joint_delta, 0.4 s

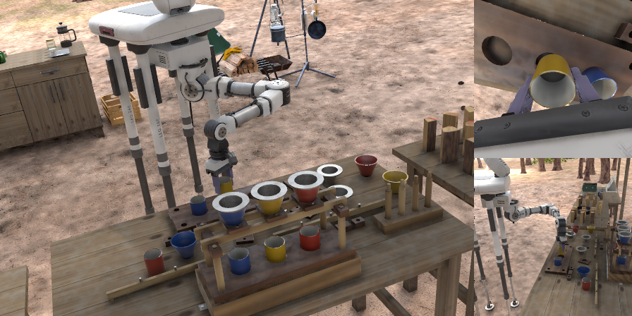R joints -34 87 93 119 -86 -89 -96, 624 -186 105, 0 0 -100, 19 -98 0, 57. Torso joints 656. Base. Camera 1969 -1061 1010, -73 52 -45, 62 78 -12

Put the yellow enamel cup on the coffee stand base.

R481486534519528519497495 T498
